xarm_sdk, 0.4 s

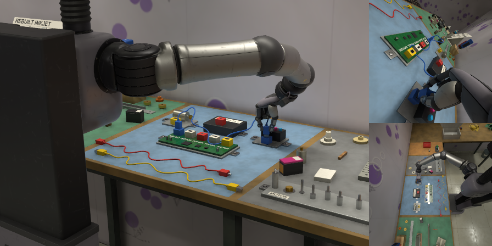R 571 -193 53, 7 5 -100, 6 100 6, 4, tips 10 26 104, 18 50 106, 6 37 53, -8 36 47. Base. Camera -834 -947 611, 76 57 -32, 59 -81 -3
arm.set_servo_cartesian([571.0, -193.0, 53.4, 176.8, 3.7, 176.3])
arm.set_gripper_position(47)
arm.move_thumb(10.1, 26.4, 104.4)
arm.move_index(18.0, 49.6, 105.7)
arm.move_middle(5.5, 37.4, 53.4)
arm.move_ring(-8.5, 36.1, 47.1)
base.move(0.0, 0.0, 0.0)

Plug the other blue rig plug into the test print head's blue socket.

arm.set_servo_cartesian([570.2, -193.9, 43.8, 173.5, 5.1, 171.1])
arm.set_gripper_position(0)
arm.move_thumb(15.5, 52.5, 93.7)
arm.move_index(18.0, 24.3, 93.0)
arm.move_middle(5.5, 37.3, 53.9)
arm.move_ring(-8.5, 36.2, 47.0)
base.move(-0.1, 0.2, 0.0)
